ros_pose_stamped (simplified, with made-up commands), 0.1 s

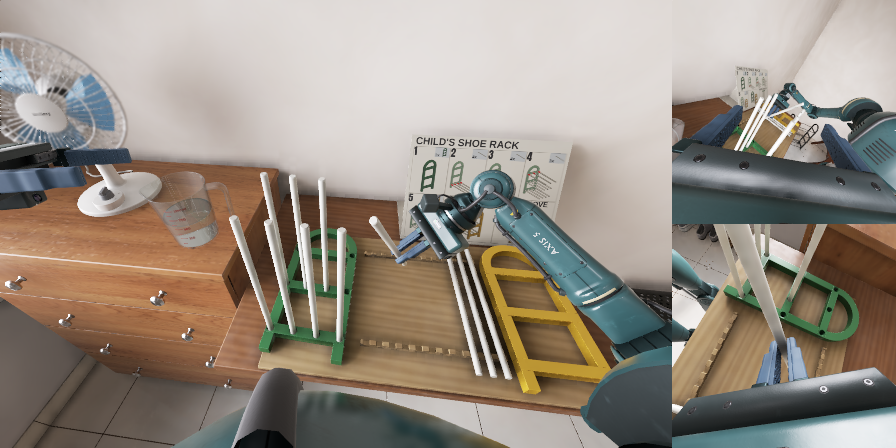R 450 -216 160, 11 61 -78, 93 22 31, 10. L 463 224 410, 6 -100 -7, -95 -8 29, 110. Base. Camera 111 -16 582, 73 -14 -67, -19 -98 0
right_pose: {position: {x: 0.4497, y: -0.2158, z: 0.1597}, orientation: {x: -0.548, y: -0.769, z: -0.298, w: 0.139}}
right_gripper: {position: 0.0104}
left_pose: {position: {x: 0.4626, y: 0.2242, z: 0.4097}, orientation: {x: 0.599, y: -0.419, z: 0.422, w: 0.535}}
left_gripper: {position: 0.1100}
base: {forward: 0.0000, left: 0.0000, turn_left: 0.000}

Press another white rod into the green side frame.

right_pose: {position: {x: 0.4508, y: -0.1823, z: 0.1601}, orientation: {x: -0.594, y: -0.699, z: -0.346, w: 0.197}}
right_gripper: {position: 0.0004}
left_pose: {position: {x: 0.4626, y: 0.2242, z: 0.4095}, orientation: {x: 0.599, y: -0.419, z: 0.422, w: 0.536}}
